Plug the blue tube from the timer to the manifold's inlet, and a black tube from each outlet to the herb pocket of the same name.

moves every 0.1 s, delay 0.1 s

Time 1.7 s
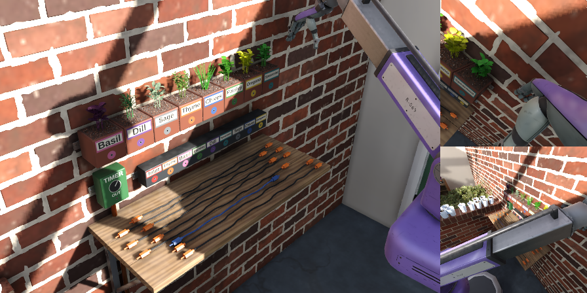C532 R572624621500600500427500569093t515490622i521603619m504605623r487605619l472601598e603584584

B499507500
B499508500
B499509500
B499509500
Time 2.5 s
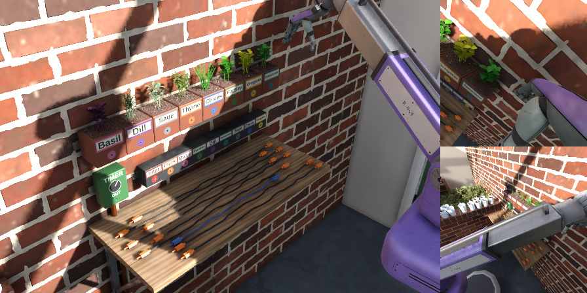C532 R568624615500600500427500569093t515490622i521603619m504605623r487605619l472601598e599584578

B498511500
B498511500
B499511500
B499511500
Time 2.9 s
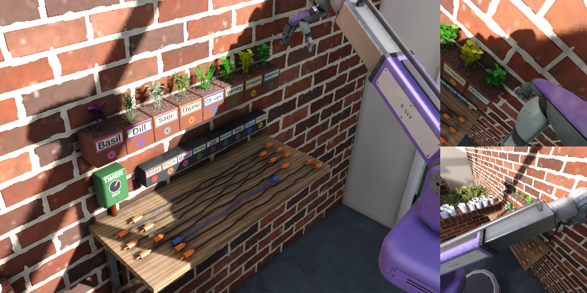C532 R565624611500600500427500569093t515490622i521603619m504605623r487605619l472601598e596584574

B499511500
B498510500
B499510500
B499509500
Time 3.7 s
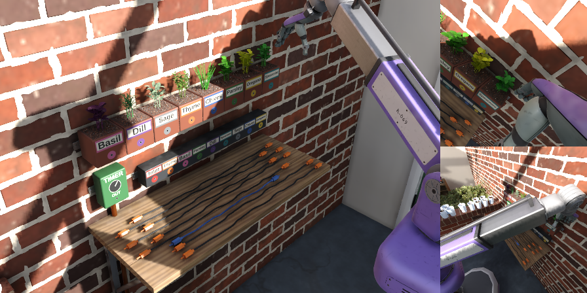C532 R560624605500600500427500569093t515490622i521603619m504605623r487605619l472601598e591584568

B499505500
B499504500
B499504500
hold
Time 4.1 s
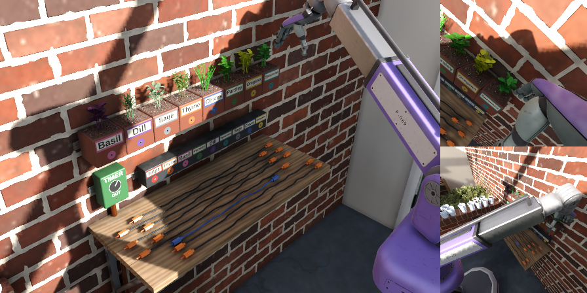C532 R559624603500600500427500569093t515490622i521603619m504605623r487605619l472601598e590584566

hold
hold
B500501500
B500502500
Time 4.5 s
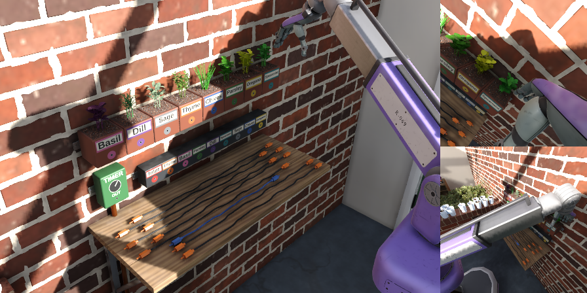C532 R559624603500600500427500569093t515490622i521603619m504605623r487605619l472601598e589584565

B500503500
B500504500
B499505500
B499505500
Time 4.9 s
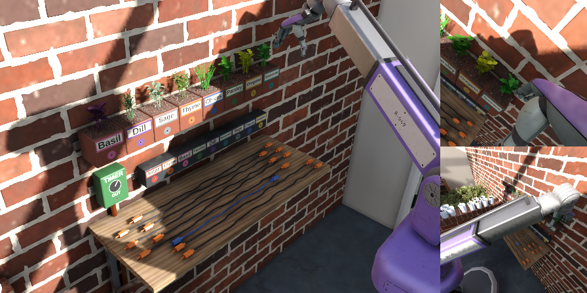C532 R558624602500600500427500569093t515490622i521603619m504605623r487605619l472601598e589584564

B499505500
B500505500
B500505500
B500504500
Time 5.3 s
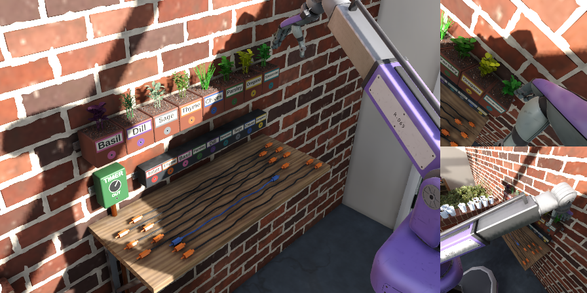C532 R557624600500600500427500569093t515490622i521603619m504605623r487605619l472601598e587584563

B499503500
B499503500
hold
hold
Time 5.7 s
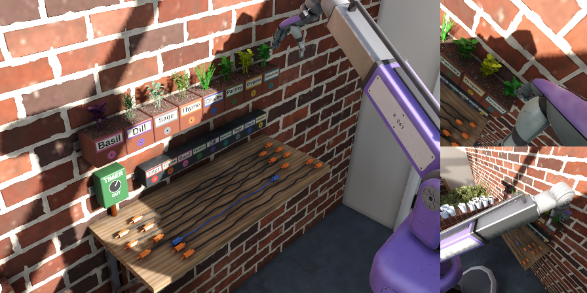C532 R556624599500600500427500569093t515490622i521603619m504605623r487605619l472601598e587584561

hold
hold
hold
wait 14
R501495499e500496500
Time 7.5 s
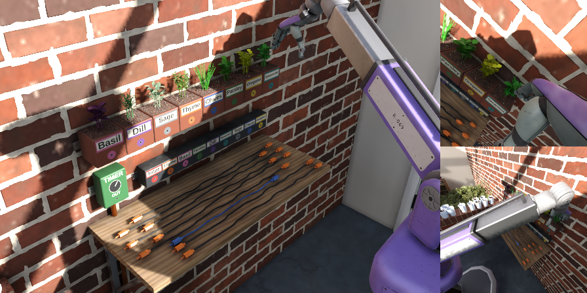C532 R556624599500600500427500569093t515490622i521603619m504605623r487605619l472601598e587584561

R501487499e499488499
R501478499e500479500
R501472500e500474501
R501472500e499473501
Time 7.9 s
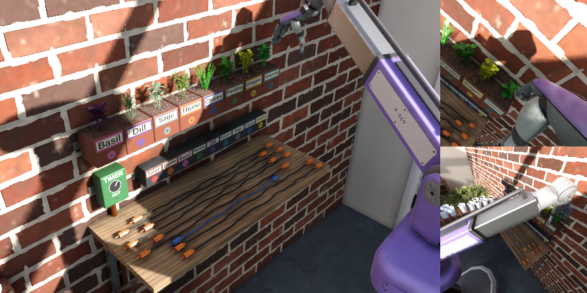C532 R556618599500600500427500569093t515490622i521603619m504605623r487605619l472601598e587580561

R501474499e500475500
R500477499e499477499
R500483499e500483500
hold
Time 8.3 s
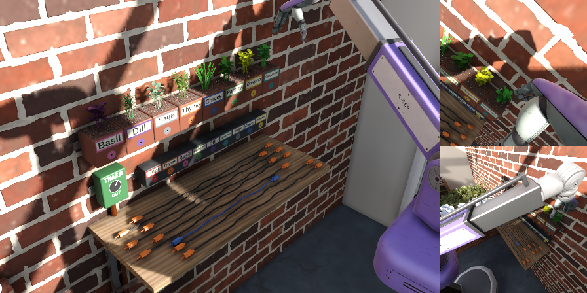C532 R556609599500600500427500569093t515490622i521603619m504605623r487605619l472601598e587570561

hold
hold
hold
hold
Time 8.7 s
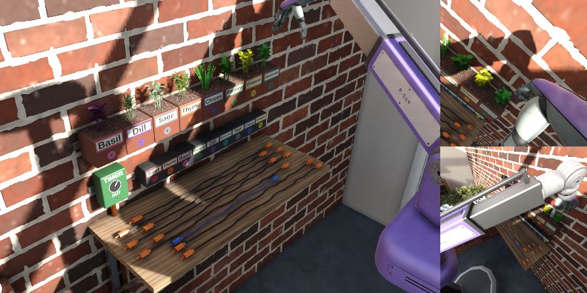C532 R556608599500600500427500569093t515490622i521603619m504605623r487605619l472601598e586568561

hold
B499505500
B498515500
B497529500
B495543500
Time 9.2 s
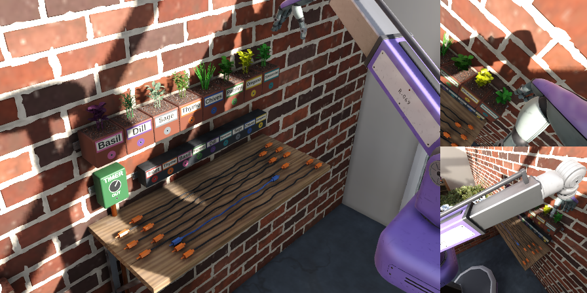C532 R555608598500600500427500569093t515490622i521603619m504605623r487605619l472601598e585568559

B493553500
B492561500
B493563500
B493562500
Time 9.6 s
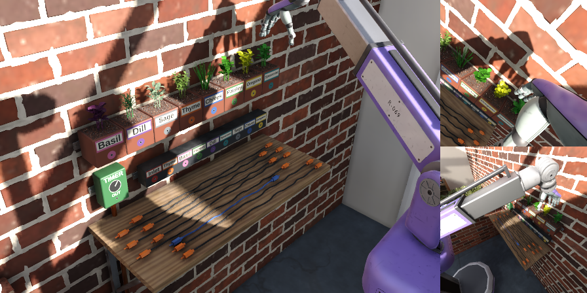C532 R542608580500600500427500569093t515490622i521603619m504605623r487605619l472601598e572568542

B493558500
B493551499
B495540499
B497528500
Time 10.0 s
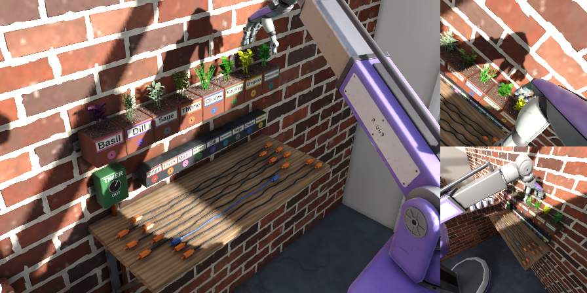C532 R527607560500600500427500569093t515490622i521603619m504605623r487605619l472601598e558568523

B499514501
hold
hold
hold
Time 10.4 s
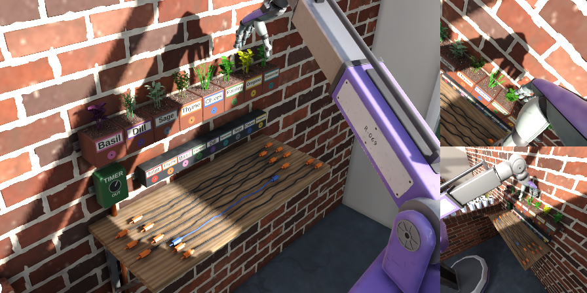C532 R523608554500600500427500569093t515490622i521603619m504605623r487605619l472601598e554568517

hold
hold
hold
hold
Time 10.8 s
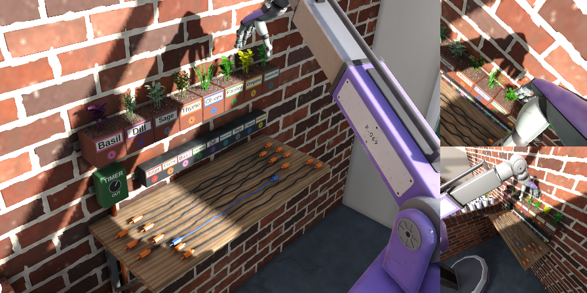C532 R523608554500600500427500569093t515490622i521603619m504605623r487605619l472601598e554568517

hold
Ri499500500m500490501r500496501
Ri497500500m500468497r500473503l501488505
Ri495500500m501443480r501445491l504462505
Rm502446469r503437468l508440489
Ri497500500m501464472r504452457l509445471
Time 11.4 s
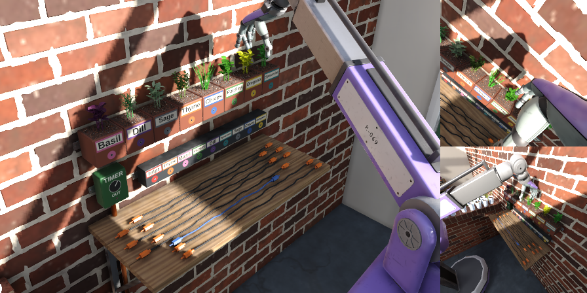C532 R523608554500600500427500569078t515490622i518603619m505562615r488567620l474579605e554568517

Rr503478469l507466468
Rm501494492r501493484l504488478
Rm501497493r500499495
R500502498t500503500i500498501r500499496
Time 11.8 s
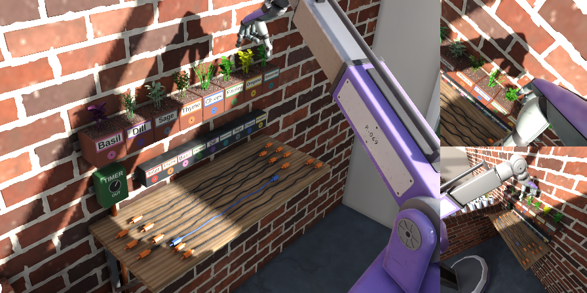C532 R523608554500600500427500569065t515490622i516603619m506538591r491532581l481533573e554568517

R498510494t500506500i500495502l501500499
R494520489501500499500t500509500i500492502
R488533481502500498500t500511500i500490503
R482542472503500497500t500511500i500490502
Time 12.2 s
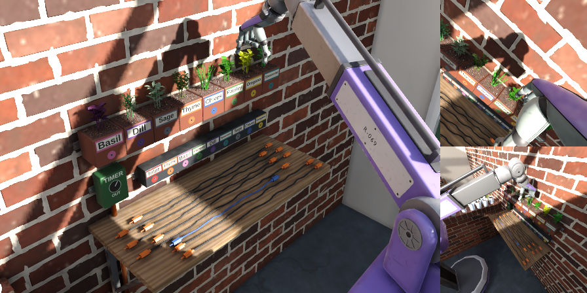C532 R521613552501600501427500569055t515497622i516597620m506537587r491532579l482533571e553571515

R477547465505500495500t500512500
R475547460507500493500t500511500i500493501
R473546457509500491500t500509500i499492501
R471545455509500490500t500506500i499490501
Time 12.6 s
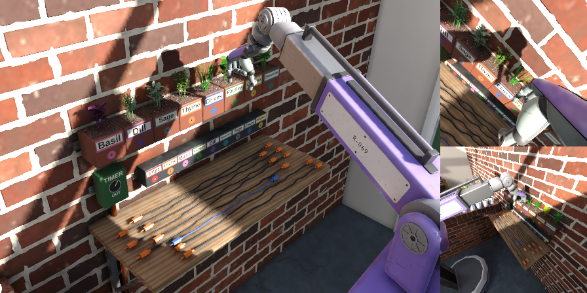C532 R513631539508599508427501569037t515511622i516587622m506537587r491532579l482533571e544586500

R470542454510500490500t500504500i500489501
R469541452511500489500t500504500i500488500
R469540451512500488500t500504500i500492500
R468540451512500488500t500506500
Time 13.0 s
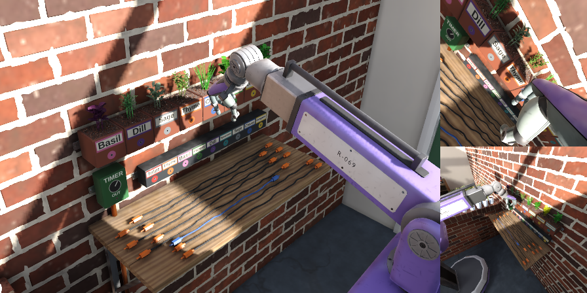C532 R501648522522595521428502569024t515517622i515574623m506537587r491532579l482533571e530602479

R469539452512500488500t500507500i500495500
R468540451512500488500t500507500
R469540452512500488500t500503500
R469540453511500488500t500504500
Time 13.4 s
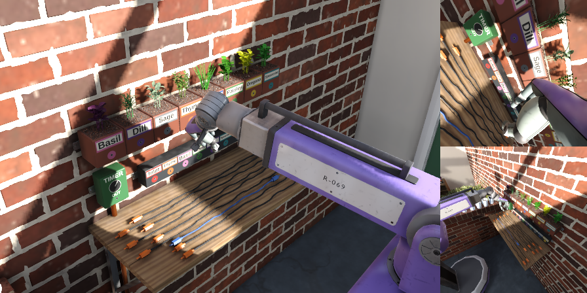C532 R491661506536587535428502570015t515523622i515569623m506537587r491532579l482533571e515618456

R470541454511500488500t500505498i501493499m500499499r500500498l501500499
R471543455511500488500t500501500i500499500m500499500r500500499l501500500
R472547456511500488500t500501500i500501500
R474549460510500489500
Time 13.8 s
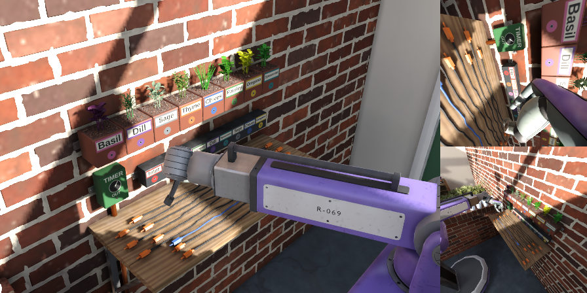C532 R478679486551571549429503570008t515527622i516565623m506536587r491532578l482532570e499635437

R478550465508500491500t500501500m500501500
R483547473506500493500
R490539483504500496500
R495530491502500498500
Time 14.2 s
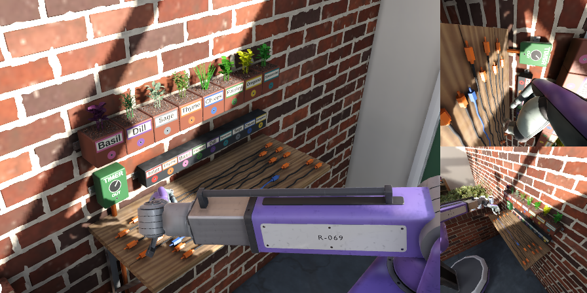C532 R469697474558559556429503570010t515527622i515567623m506537587r491532579l482532571e486656423

R498523496
R500516499
R501508500
hold
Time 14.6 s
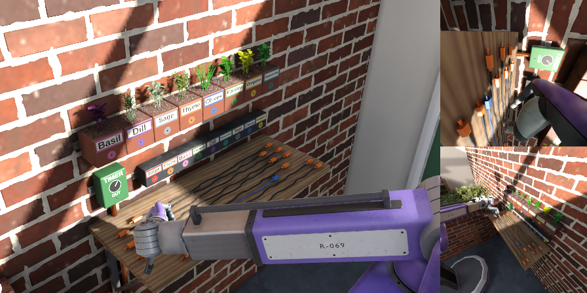C532 R468706472559557557429503571010t515527622i515567623m506537587r491532579l482532571e483666420

R501499500500500500500
hold
hold
R501499501
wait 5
R502498500
hold
hold
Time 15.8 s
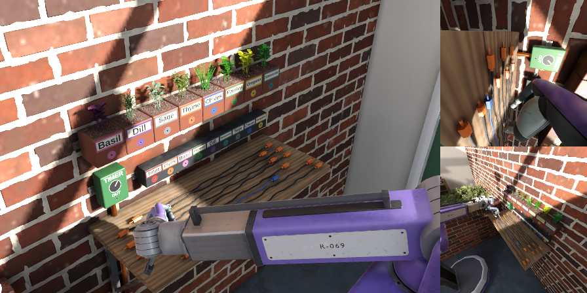C532 R468706472559557557429503571010t515527622i515567623m506537587r491532579l482532571e483666420

hold
R502515502500502500500t500503500i500496499
R503530504499505500500t500502500
R502533503t500506498i501493499m500499498r500499497l500500498
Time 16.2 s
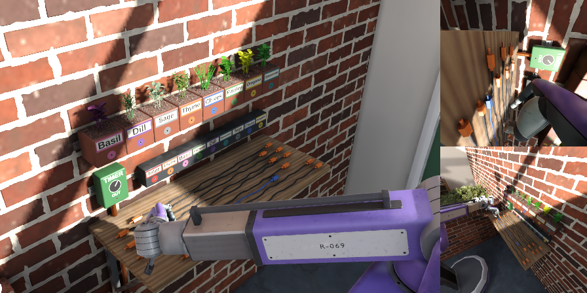C532 R469707472560557556430503571009t515528622i515567623m506537587r491532579l482532571e483667420

R501524501t500502500i500501500m500499500r500500499l500500501
R501515500500500500500l500500501
R501510500t499498501i499505501m500500501
R501506500t502502499i500499500m500500499r500499499l501500500
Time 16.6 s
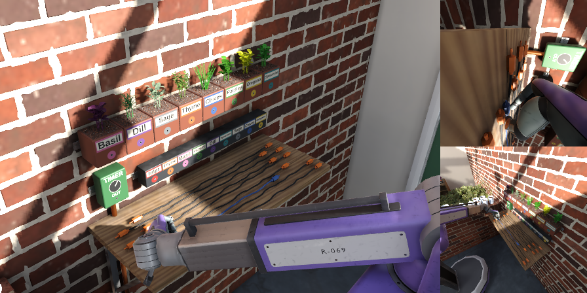C532 R469718473562557554432504574003t514532621i516564622m506536586r491532578l482532570e481676422

R501504500t504505498i501494499m500498496r500499496l502499496
Rt506509498i502489498m500498496
Rt506509498i501491498m500498496r500499496l502499496
Rm500498496r500499496l502499496
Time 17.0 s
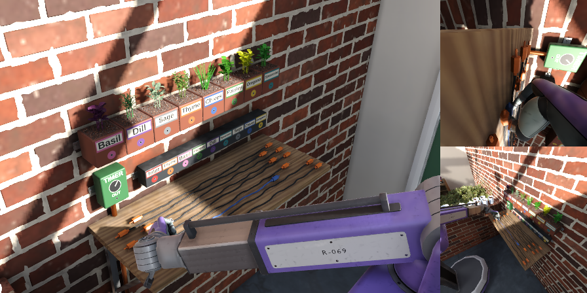C532 R469719473562557554432504574000t509535619i516560622m507535584r491531576l482531568e481677422

R501501500499500501500i501494499m500498496r500499496l501499496
R501499501495500506500m500499496r500499496l501499496
R502497502490501512500t507506499m500499496r500499496l501500496
R503496503484501518500t507510498i501489497m500499496r500499496
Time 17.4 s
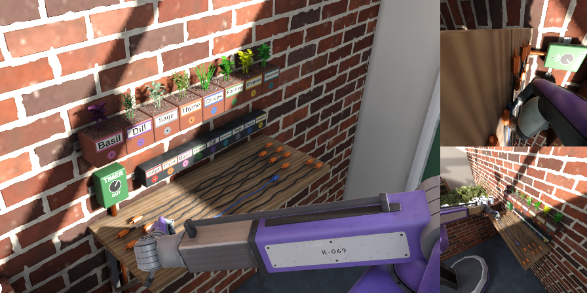C532 R469719473561560552432504574000t509537619i516559622m507533579r492530572l483530563e482676422

R504495503480501522500t506511498i501490497m500499496r500499496l501500498
R505495504477501525500m500499496r500499496l500500498
R506496505475501526500t506511497m500500496r500500496
R506497505475501527500t505511497r500500496l500501499
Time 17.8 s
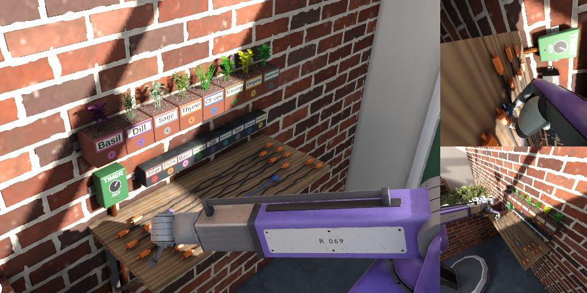C532 R469719473542584534432504574000t511537621i516558621m507532575r492528568l484530559e492666430

R505499505476502527500m500500497l500501499
R505500505476502527500
R505501505476502526500t503506499i501495499m500501500r500501498l501501501
R505502505477501525500t503506498m500501503r500501500l501500503
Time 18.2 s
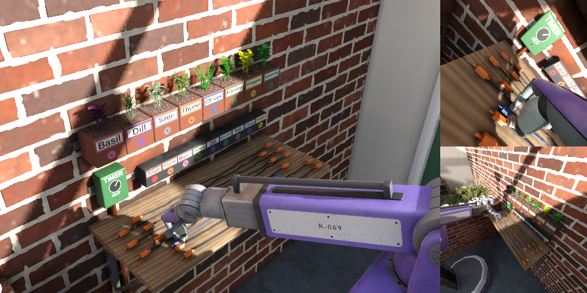C532 R470718474511599504433504574000t511538621i516558621m507532571r492528565l483531557e507660442

R504503505479501524500m500501504r500501501l501500504
R504503504480501522500
R504504504481501521500t502507498m500501503r499500501l500500504
R503505503481501521500
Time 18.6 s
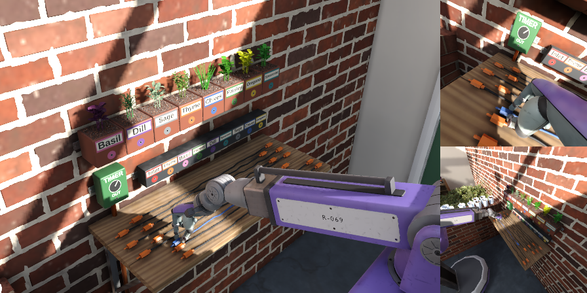C532 R470718474480595476432504573000t512537621i517558621m507533575r492529567l483531559e520663453

R503505503482502520500
R502505503484501518500
R501505502487501515500
R501501502492500509500
